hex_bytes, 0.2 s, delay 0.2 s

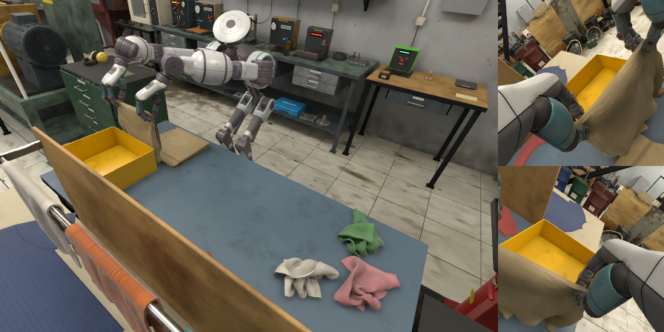R -604 552 1180, -1 100 -3, -56 -3 -83, 1, tips 23 51 151, 29 72 154, 6 71 154. L -413 557 1059, -2 100 -1, 84 2 55, 3, tips 24 -49 151, 29 -73 155, 6 -71 153. Base. Camera 825, 3 61 79, 100 -5 0

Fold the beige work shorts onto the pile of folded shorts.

804809844800800800FFF8008008008008008008008008007F87FE835800800800FFF800800800800800800800800800800800800
